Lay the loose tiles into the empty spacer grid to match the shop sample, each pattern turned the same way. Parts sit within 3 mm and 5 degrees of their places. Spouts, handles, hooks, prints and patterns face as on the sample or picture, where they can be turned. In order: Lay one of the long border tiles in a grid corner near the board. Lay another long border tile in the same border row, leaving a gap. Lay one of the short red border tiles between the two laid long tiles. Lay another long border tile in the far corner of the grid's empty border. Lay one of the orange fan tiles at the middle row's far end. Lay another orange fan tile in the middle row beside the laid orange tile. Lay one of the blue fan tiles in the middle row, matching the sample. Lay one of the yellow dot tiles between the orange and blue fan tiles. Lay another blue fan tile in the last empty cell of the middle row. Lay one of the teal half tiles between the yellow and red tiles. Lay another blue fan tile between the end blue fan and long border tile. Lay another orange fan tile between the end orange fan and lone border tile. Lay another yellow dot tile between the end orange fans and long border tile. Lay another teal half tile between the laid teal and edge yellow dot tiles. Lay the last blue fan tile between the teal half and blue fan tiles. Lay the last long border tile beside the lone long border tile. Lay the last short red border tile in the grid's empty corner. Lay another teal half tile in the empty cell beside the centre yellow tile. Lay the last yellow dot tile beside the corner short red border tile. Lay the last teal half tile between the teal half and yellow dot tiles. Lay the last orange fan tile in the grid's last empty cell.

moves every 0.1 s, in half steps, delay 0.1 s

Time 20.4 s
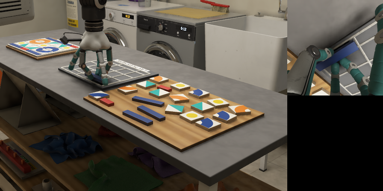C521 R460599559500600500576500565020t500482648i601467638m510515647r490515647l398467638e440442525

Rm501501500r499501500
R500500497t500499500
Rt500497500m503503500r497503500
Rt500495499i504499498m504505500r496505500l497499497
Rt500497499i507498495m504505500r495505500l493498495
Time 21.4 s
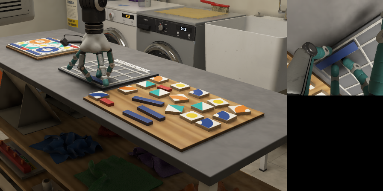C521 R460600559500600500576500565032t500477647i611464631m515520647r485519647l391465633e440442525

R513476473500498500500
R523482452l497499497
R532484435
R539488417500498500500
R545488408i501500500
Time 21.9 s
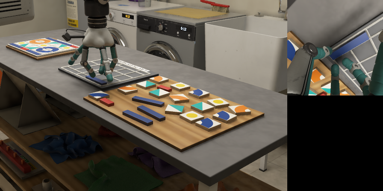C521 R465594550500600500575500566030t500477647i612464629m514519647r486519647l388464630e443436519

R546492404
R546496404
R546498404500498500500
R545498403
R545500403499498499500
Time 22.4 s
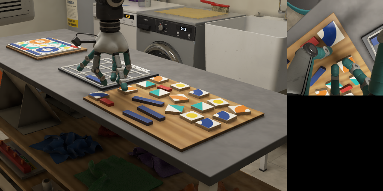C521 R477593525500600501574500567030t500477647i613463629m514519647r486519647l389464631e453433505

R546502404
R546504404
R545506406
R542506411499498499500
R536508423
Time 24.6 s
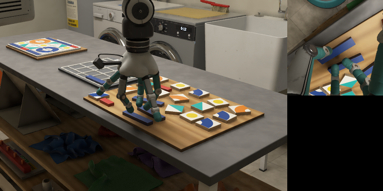C521 R496596485500600501573499569030t500477647i613464629m514519647r486519647l389464631e468435478

R499532501
R499524499t500502500m499498500r501498500
R499512499t500505500m497496500r503496500
R499504499t500505500m497495500r503496500
Rt500505500m497495500r503496500
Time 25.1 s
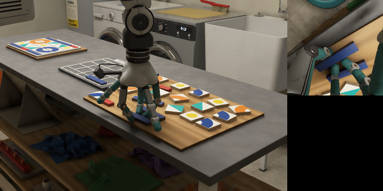C521 R496602485500600501573499569024t500480647i613464629m512517647r488517647l389464631e473441479

Rt500501500m496495500r503495500
Rt500503499m498498499r502498499l499500499
Rt500504498i496501503m498497498r502498498l501500501
Ri495501505m499498498l502501502
R499492499i494502505r501498498l503501502
R497478500t500504498i494502505l503501502
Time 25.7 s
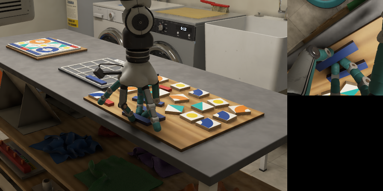C521 R496602485500600501573500569020t500482647i609464632m510515647r490515647l390464632e473441479

R493470507
R487468515i495501503r500497499l505502504
R480472528
R474476539
R466482553
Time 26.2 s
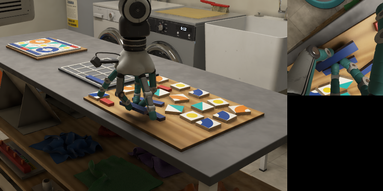C521 R493596489500600501573499569020t500482647i602466637m510515647r489515647l396467637e468435481

R461484563500502500500
R454488576
R448492582
R447496586
R447498586
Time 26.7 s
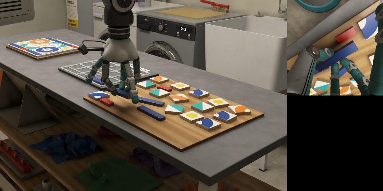C521 R482593509500600500573500568020t500482647i602466637m510515647r489515647l398467638e459432493

R447498586501502501500
R447498583
R448498584i500501501m500496498l501500500
R448498584
R448498584500502500500
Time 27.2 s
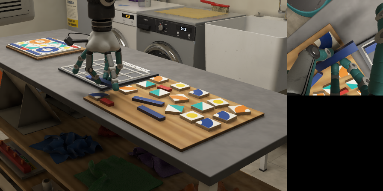C521 R468593532500600500574500567020t500482647i602467637m511514647r489515647l398467638e449432509

R448498584
R447498583
R448498584
R450496583
R450496583501502501500
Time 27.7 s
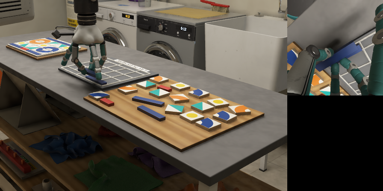C521 R454593555501600500575500567020t500482647i602467638m511514647r489515646l399467638e437435521

R451500582
R451502582
R454502576
R457504570
R463506559503502500500
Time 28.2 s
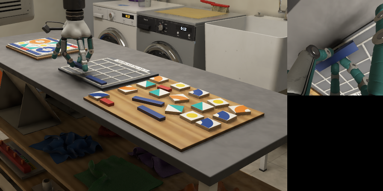C521 R441593577500600500575500566020t500482647i602467638m511514647r489515646l399467638e426440530

R470508549m500497499r499498500
R477508537
R484506527
R491504514
R496502507
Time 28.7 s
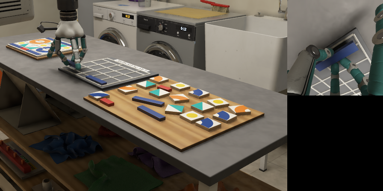C521 R434596588500600500576500565020t500482647i602467638m511514647r489515647l399467638e421446536

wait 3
R500498497
hold
R501498496
hold
hold
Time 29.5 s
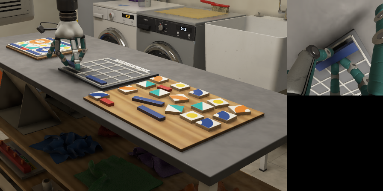C521 R434596589500600501576500565020t500482647i602467638m511514647r489515647l399467638e421446537

hold
R501506496
R503516494t500503498m500498499r500498499
R503518494t500501500m500499500r500499500
R501516496t500499500m500501500r500501500
R501508499r499501500
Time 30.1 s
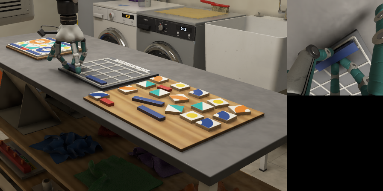C521 R434599588500600500576500565021t500481647i602467638m511515647r489515647l399467638e421448538

R501504499t500499500m501501500r499501500
Rr499501500
R500498497t500497500m502502500r498503500
Rm502502500r497503500
Rm502502500
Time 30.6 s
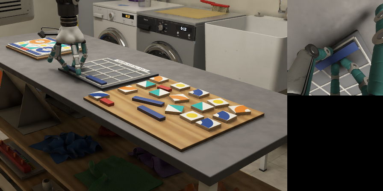C521 R434601589500600501576499565026t500479647i602467638m512517647r488517647l399467638e422450538

Ri504499497r499501500l496499498
R500496497i507497494l493498495
R500484497i508497493l492497494
R501472496i507497494l493498494
R507472485i505498496
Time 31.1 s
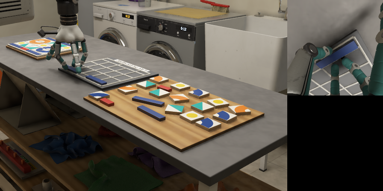C521 R434599589500600501576499565029t500477647i608465633m514518647r486519647l392465633e421449538

R514476469i503499497l497499497
R525482451500502500500r501500500
R533484434
R543486416500502500500
R549490404i502499498
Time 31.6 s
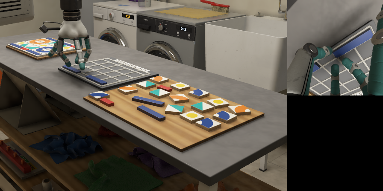C521 R440594577500600501576499565029t500477647i609465633m514518647r487519647l388464630e424441532

R550494397i502499498
R549496399500502500500
R549496399
R550498397
R552500399497502500500
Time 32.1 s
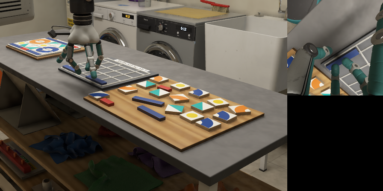C521 R453592551500600501577499564029t500477647i608465634m514518647r487519647l388464629e435434521

R550502400
R550504400
R550504400500502500500
R546506407
R539508417
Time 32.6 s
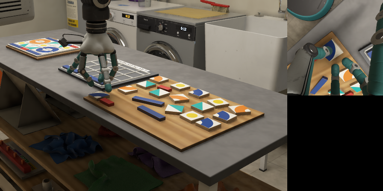C521 R467594525499600501578500562029t500477647i608465634m514518647r487519647l388464629e448432509

R532510435499502499500
R522508451
R513504470
R507502485
hold
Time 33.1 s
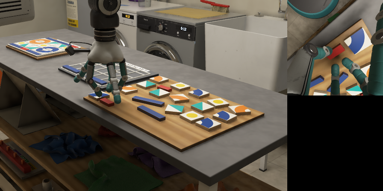C521 R473596511500600500579500562029t500477647i608465634m514518647r487519647l388464629e457433500

R500500497
hold
hold
R499514499501496499500
R500528500501494499500
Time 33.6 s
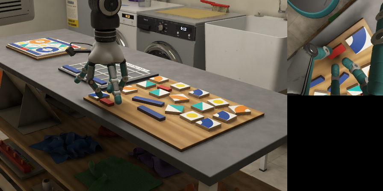C521 R474596511500600500579500562029t500477647i608465634m514518647r487519647l388464629e457433500

R500530500500496500500
R500524500t500503500i505499495m498498500r501498500
R499514499t500506500m496495500r503495500
hold
R499500499t500506500m496495500r503495500
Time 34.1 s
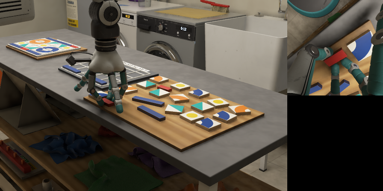C521 R474602511500600500577500564023t500481647i608465633m512516647r488516647l388464629e461439502

Rt500502499m499498499r501498499
Rt500505497i502499498m498496497r502497497l503501503
Ri501500499r502497497l505501504
Ri499500500r502497498l506502505
R500488497t500504498l506502505
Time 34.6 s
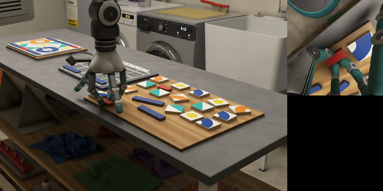C521 R474602511500600500577500564020t500483647i607465634m510515647r489515646l391464632e461439503

R500478500
R496470507i502499498m498497499l504501504
R490470515
R486472528
R480476542i503499497r501497499l499500499
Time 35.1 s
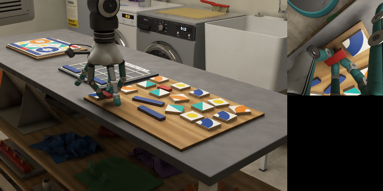C521 R473597514500600500577499564020t500482647i603466638m510515647r489515647l396466637e457435502

R474480556l497499498
R470484569
R465490579m499496498l500500499
R462494587
R460496590501498501500
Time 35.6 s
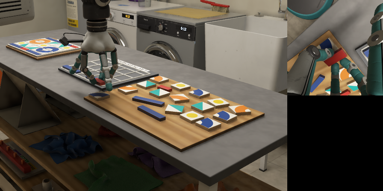C521 R465593532500600500577500564020t500482647i602467638m510515647r489515647l395466636e447432510

R460496590l502501502
R461498589
R462502587
R464504583
R467504577
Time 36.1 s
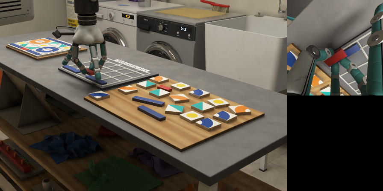C521 R455593556500600500577500564020t500482647i602467638m511515647r489515647l398467638e437435521

R471506565
R477508554
R483508539
R487508530
R491506517
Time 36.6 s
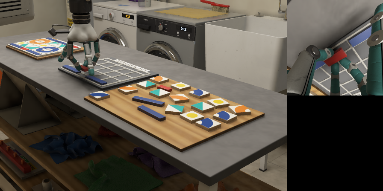C521 R448595572500600500577500564020t500482647i602467638m511515647r489515647l398467638e431441529

R497502508
hold
hold
hold
R501508499500498500500
R501518499t500503499i504499497m499497499r501498499
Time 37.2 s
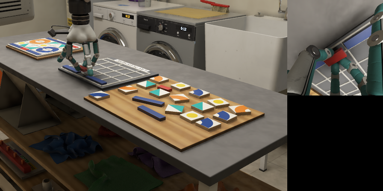C521 R447596574500600501576500565020t500482647i602467638m511515647r489515647l398467638e430442531

R500520497500498500500t500501500i501500499m500499500r500499500
R500514497t500499500i501500500m500501500r500501500
R500508497m500501500r499501500
R500504497m501501500
Rt500499500i501500500m501501500r499501500
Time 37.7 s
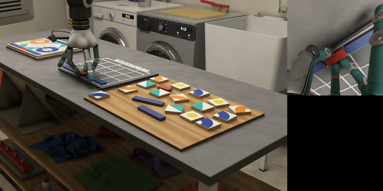C521 R447601574500600500576500565022t500481647i602467639m511516647r489516647l398467638e431446533

Rt500497500i498500501m503503500r498503500
Rt500496500i499500501m504504500r497504500
Rr497504500
Ri503499498m503503500
R503496497t500500499i507498495m500501500r500499500l496499497
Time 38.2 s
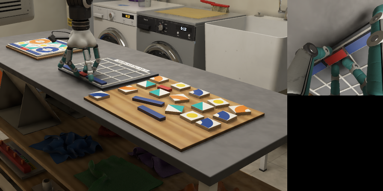C521 R447601574500600500576500565031t500477647i600467640m514519647r486519647l398467638e431446533

R503484497m499499500l493497494
R501472496i505499496l491497493
R507472485i504499496l493498494
R517476472i504499497l495499496
R532480455500502500500i505498496
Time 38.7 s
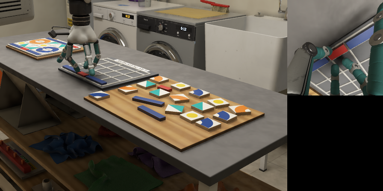C521 R448596572500600500576500565030t500477646i604466637m514518647r486518647l389464631e430442531

R544484440
R556488423
R562490411500502500500i505499496
R565492406i504499496
R567494406
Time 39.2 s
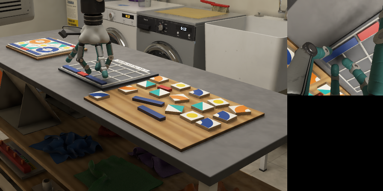C521 R461593554500600501577500564029t500477646i611464631m513518647r486518647l387464630e439437521

R567498406499502499500
R566500407i504499496
R565498406500502500500i504499496
R566498407
R565500406499502499500
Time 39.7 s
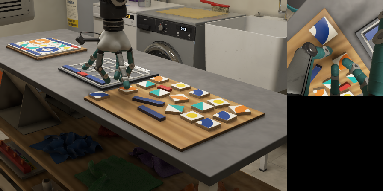C521 R479592529499600501578500563029t500477646i611464631m513518647r486518647l387464630e452434508

R565502409499502499500
R565504409
R565506409499502499500
R559506414
R552508424
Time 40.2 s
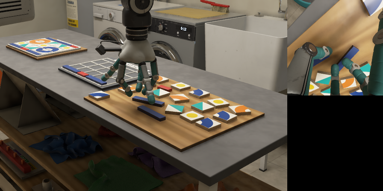C521 R497594505500600501578500562029t500477646i611465631m513518647r486518647l387464630e464435492

R542508440500502500500
R530508456
R516504473
R506502486
R503500494499500499500
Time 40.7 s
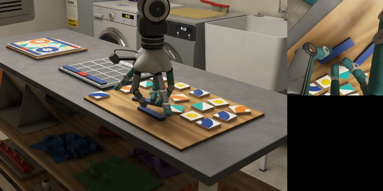C521 R505596493500600501579500561029t500477646i611465631m513518647r486518647l387464630e470438482

hold
hold
hold
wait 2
R496498501
hold
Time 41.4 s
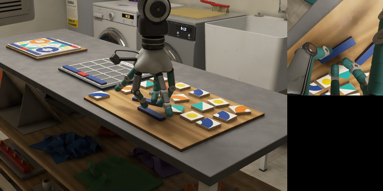C521 R506596492500600500579500561029t500477646i611465631m513518647r486518647l387464630e470439482

hold
hold
R499512499
R499528499
R499530499
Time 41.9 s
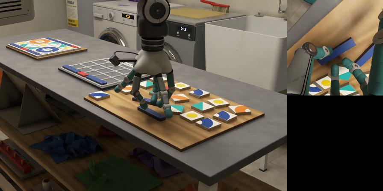C521 R506598493500600500579500561029t500477646i611465631m513518647r486518647l387464630e470439482

R499524499t500501500i502499498m499498500r501499500
R499512499t500504500m497496500r503496500
R497504500m497496500
R497500500t500505500m497496500r503496500
Rt500505500m497495500r503496500
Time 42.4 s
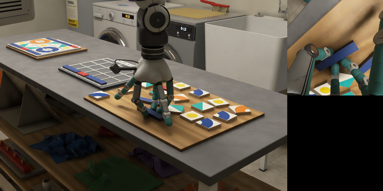C521 R506602493500600501579500561022t500480646i611464631m511515647r489515647l387464630e473444483

Rt500499500m498497500r501500500
Rt500503498i501499499m498497498r502497498l501500501
Ri499500501l503501502
Rt500506498i497501502m498497498r502497498l504501504
Ri497501503r501497499l504501503
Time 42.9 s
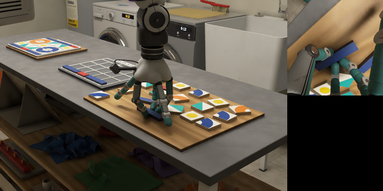C521 R506603493500600501579500561019t500481647i611464631m510514647r490514646l390465631e473444483

R499498499i497501502l506502505
R499488499i496501503l505501504
R497476500m499496498l505501504
R496468507i495502503
R493468518
R488472534500498500500
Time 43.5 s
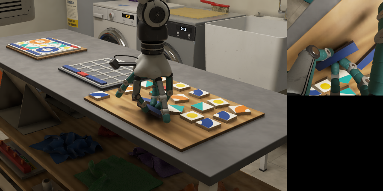C521 R505599493500600501579500561019t500482647i604466636m510514647r490514647l397466637e471440483

R484478547
R481482561
R478486572
R475488583
R471492590
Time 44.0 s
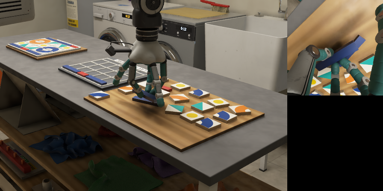C521 R501593507500600500578500562019t500481647i601467638m510514647r490514647l397466638e465437491

R469496594500498500500
R469498594
R472498594
R472498592m500496499r500496499l499500499
R472498592503498500500
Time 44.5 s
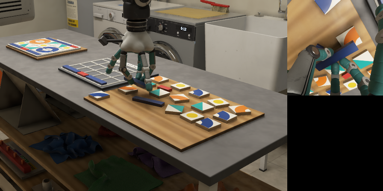C521 R494593532500600500578500562019t500481647i601467638m510514647r490514647l397466638e458438505

R471496593
R471498593l501501501
R472498592
R475498592
R474498590501498501500
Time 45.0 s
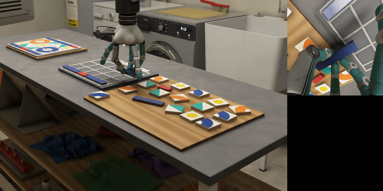C521 R487592558500600500578500563019t500481647i601467638m510514647r490514647l397467638e451443518

R472496589
R474496587
R475498586
R474498585
R475498583500498500500
